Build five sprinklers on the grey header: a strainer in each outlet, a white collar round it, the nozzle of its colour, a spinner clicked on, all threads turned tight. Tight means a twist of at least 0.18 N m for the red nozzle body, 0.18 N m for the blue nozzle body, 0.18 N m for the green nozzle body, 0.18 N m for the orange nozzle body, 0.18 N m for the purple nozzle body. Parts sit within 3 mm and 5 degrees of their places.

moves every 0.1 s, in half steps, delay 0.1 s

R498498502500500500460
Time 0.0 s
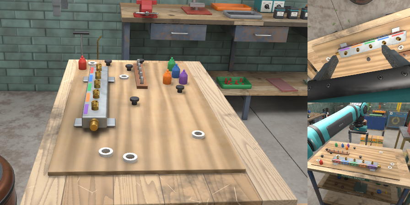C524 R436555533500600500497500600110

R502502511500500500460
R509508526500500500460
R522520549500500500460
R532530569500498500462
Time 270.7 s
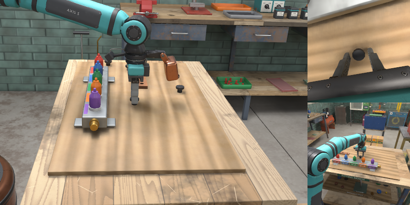C524 R491627542500600500491500600045

R498498502
R498496502500500500473
hold
R498498502
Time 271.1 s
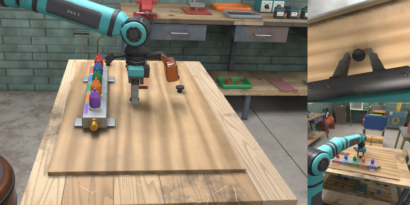C524 R491627542500600500491500600029

hold
R498496500
R496480497
R492462490
R478440476
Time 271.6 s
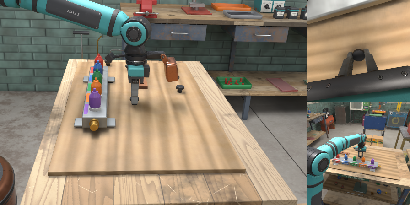C524 R491626542500600500491500600028

R465428459
R454420441
R446418427
R441422420
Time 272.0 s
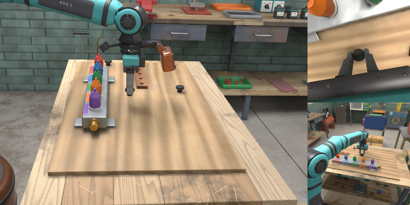C524 R486616536500600500491500600028

R436424415
R435428413
R435432413
R438444418
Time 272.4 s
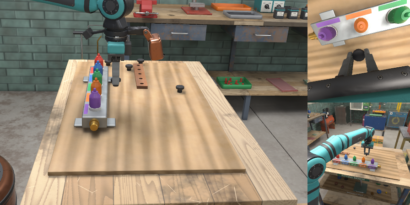C524 R475602521500600500491500600028

R442460426
R455484443
R468504462
R483516481
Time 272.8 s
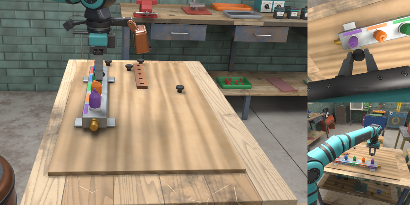C524 R464595506500600500491500600028

R491514492
R496506499
hold
hold
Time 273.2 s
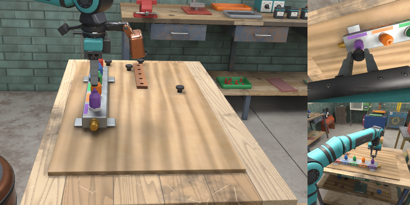C524 R463598504500600500491500600028

hold
R498500502
R500502502
R500506502
R500508502
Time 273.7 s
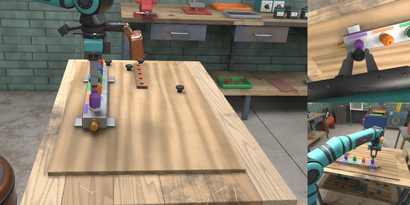C524 R463598504500600500491500600028

R498510502
R498512502
R498512502
R500512502
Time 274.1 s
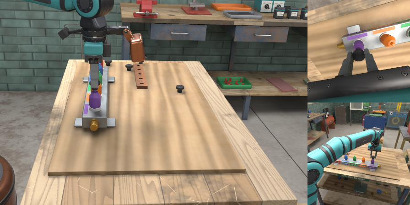C524 R463601504500600500491500600028

R498508502
hold
hold
R500510502
R500518502
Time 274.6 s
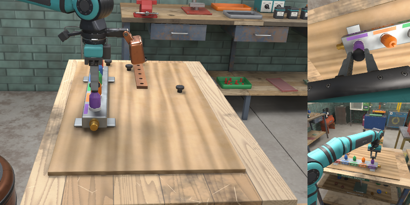C524 R463602504500600500491500600028

R500526502
R500534502
hold
hold
R500520502
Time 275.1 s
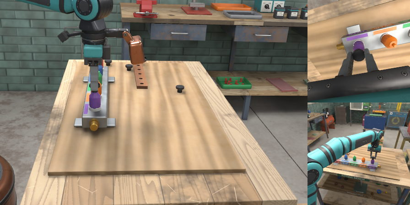C524 R463602504500600499491501600028

R500510502
R500502502
R500496502
R500494502
hold
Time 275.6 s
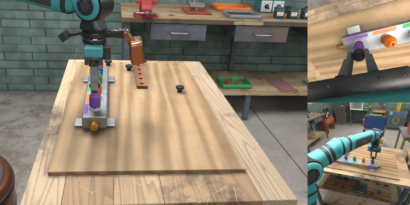C524 R463602504499600500491500600028

hold
R498496502
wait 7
R498496502500500500515
hold
hold
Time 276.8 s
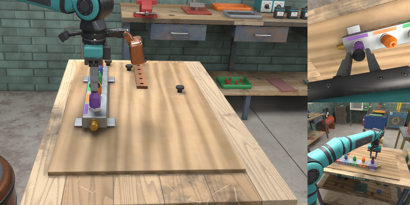C524 R463602504500600499491500600043

R498498502
hold
R499486504
R503468507
R518454522
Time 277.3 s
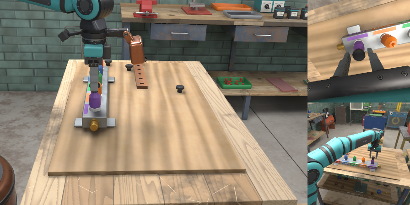C524 R463600504500600500491500600043

R539454544
R561468566
R576484583
R583498592
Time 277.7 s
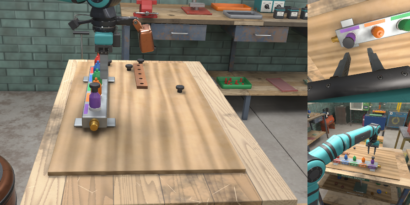C524 R473594514500600499491501600043

R586508595
R584514595
R584520595
R584522595
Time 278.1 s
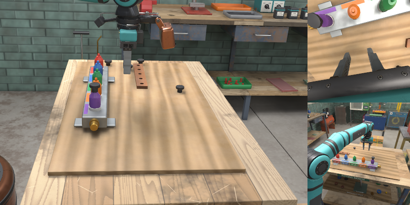C524 R487596528499600499491501600043

R584526595
R585530593502500498500
R583532590
R583534590
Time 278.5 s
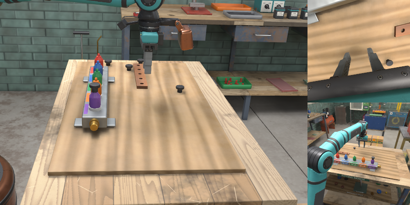C524 R502601544499600500491500600043

R583536590
R581540590
R581544590
R574544583
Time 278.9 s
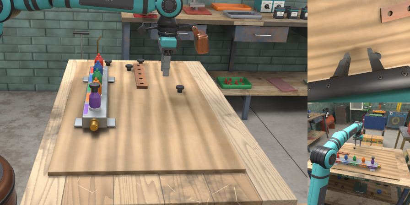C524 R517608560500600500491500600043

R566546573
R550544558
R535542541
R520534524
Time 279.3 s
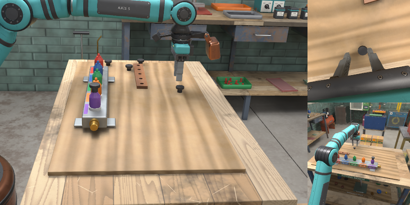C524 R529617572500600500491500600043

R508524510
R502512502
hold
hold
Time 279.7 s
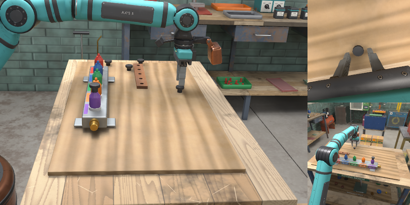C524 R531621575500600500491500600043

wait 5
R498516498
R499532496
R499536496
R498524498
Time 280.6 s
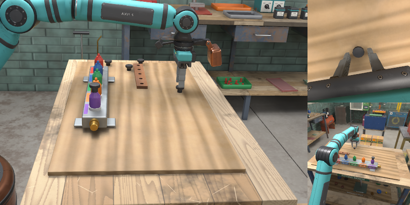C524 R531624574500600500491500600043

hold
hold
hold
R498498500500500500474
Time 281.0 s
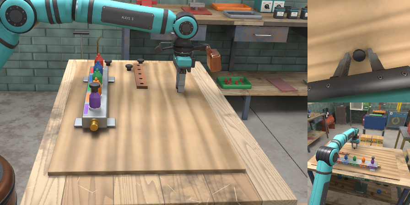C524 R531628574500600500491500600043

hold
hold
hold
R498494500
R492482497
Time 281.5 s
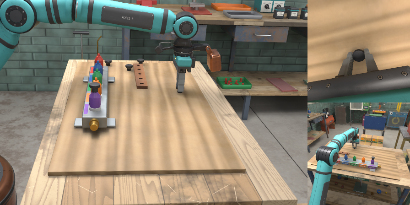C524 R531628574500600500491500600028

R485464491
R465448477
R444440463
R424440450
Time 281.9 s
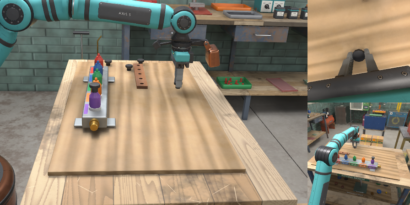C524 R527622572500600500491500600028

R411438441
R406442436
R402444433
R402448433
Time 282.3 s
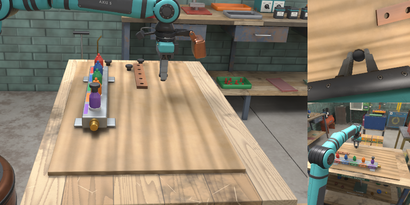C524 R512612561500600501491499600028

R401450431
R398452433
R399454431
R398456433
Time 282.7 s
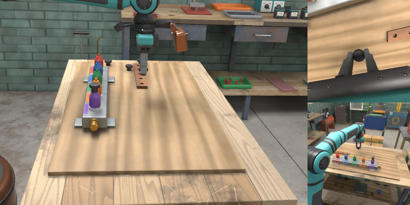C524 R495603549500600501491499600028

R399460431
R397462430
R397466430
R404474436
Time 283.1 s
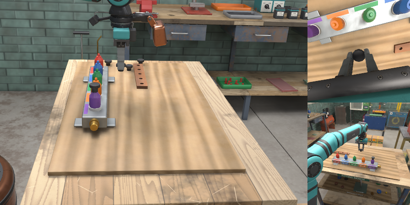C524 R477597537500600501491499600028

R415484444
R435502458
R454516471
R476520486
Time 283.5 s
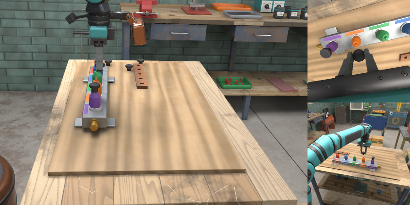C524 R463595527500600501491499600028

R489516494
hold
hold
hold
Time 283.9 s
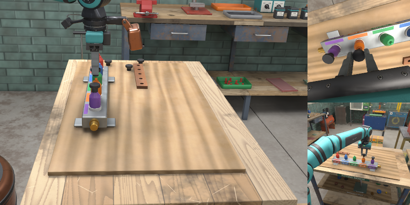C524 R461598526500600500491500600028

hold
hold
R499498504
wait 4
R497500504
R499504504
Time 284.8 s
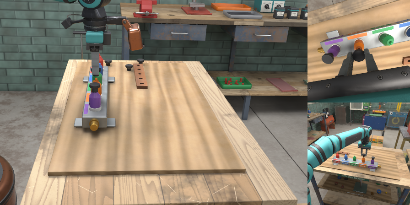C524 R461598526500600500491500600028

R499508504
R500510502
R498510502
R498510502
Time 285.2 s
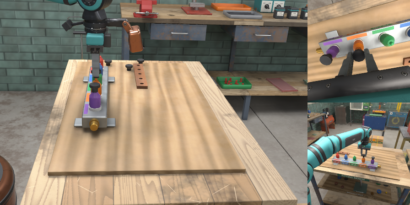C524 R461600526500600500491500600028

R498510502
R498512502
hold
hold
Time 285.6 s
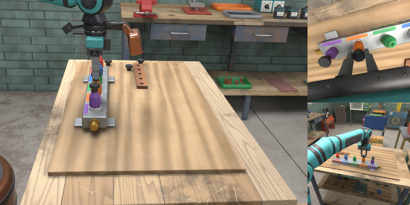C524 R461602526500600500491500600028

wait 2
R498510502
R498518502
R498526502
R500534502
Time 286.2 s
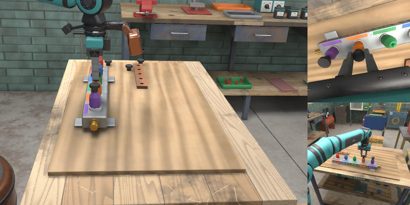C524 R461602526501600500491500600028

R500534502
R500532502
R500520502
R500510502
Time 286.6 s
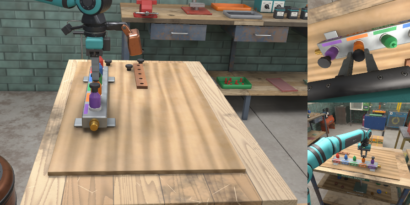C524 R461602526501600500491500600028

R498502502
R498496502
R498494502
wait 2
R498496502
hold
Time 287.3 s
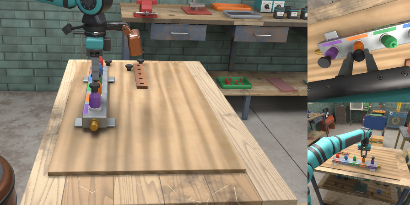C524 R461602526500600500491500600028

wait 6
R498498502500500500515
hold
hold
R500486502
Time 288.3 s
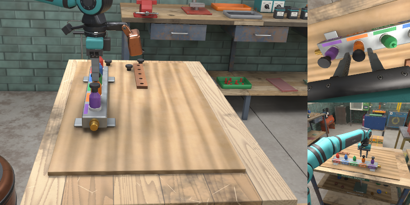C524 R461602526500600500491500600043

R499466506
R502448523
R506438548
R512446577
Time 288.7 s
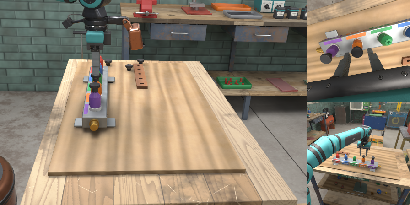C524 R461597528500600500491500600043

R518462603
R521482620
R522496626
R521508628
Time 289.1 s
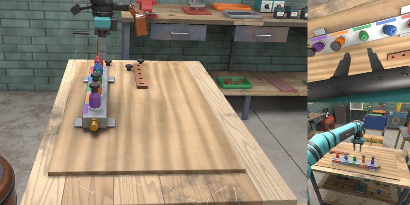C524 R465591546500600500491500600043

R522514626
R522520626
R522524624
R520530624
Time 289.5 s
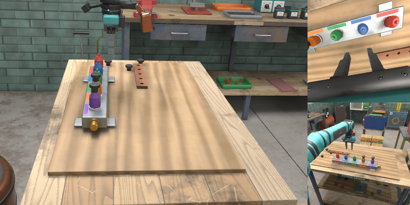C524 R470594571500600500491500600043

R520532624
R521534622
R521536622
R521540620
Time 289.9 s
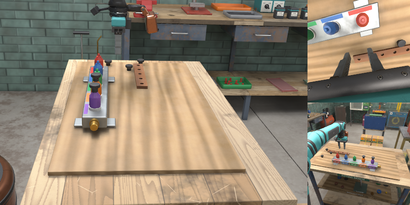C524 R474600590500600500491500600043

R521542620
R521544618
R522548616
R517548607
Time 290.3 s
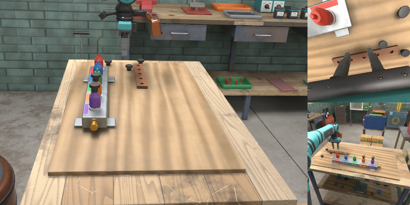C524 R478608611500600500491500600043

R515550594
R511546573
R509544552
R505534529
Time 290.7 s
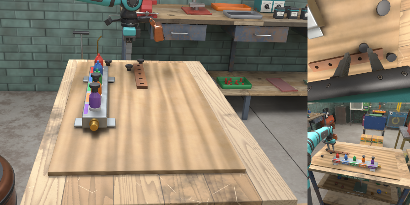C524 R481618628500600500491500600043

R502524513
R500512502
hold
hold
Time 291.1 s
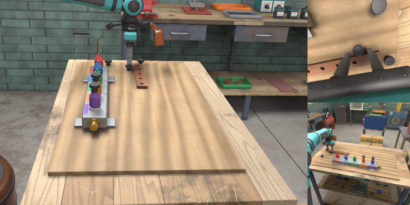C524 R481621630500600500491500600043

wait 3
R497498495
hold
hold
R499496496
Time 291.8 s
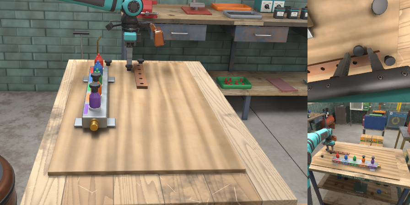C524 R481621630500600500491500600043

hold
hold
hold
R498516498
R498534498
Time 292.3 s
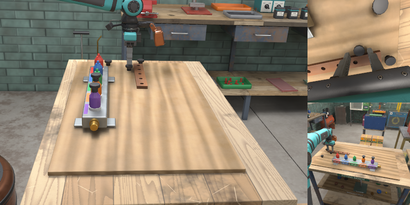C524 R481621629500600500491500600043

R498538498
R498524498
R498508498
hold
